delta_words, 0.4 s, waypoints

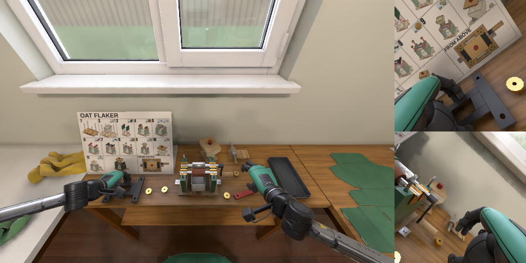R 199 484 275, -2 89 46, -13 -46 88, 42, tips 15 19 124, 24 75 125, 7 75 125, -10 40 65, -22 39 58. L -318 563 268, 1 100 3, 0 3 -100, 49, tips 15 -15 124, 24 -79 125, 6 -79 125, -10 -43 56, -22 -42 51. Head 0 38. Camera 585, 0 66 75, 100 0 0

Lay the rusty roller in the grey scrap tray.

R left 124 up 63 near 19 tipaway 21 cw 6 tipleft 3 open 1t500499500r500500500l500500501 L right 0 close 15t501477495i499511498m500512497r500500500l500500500 E500500
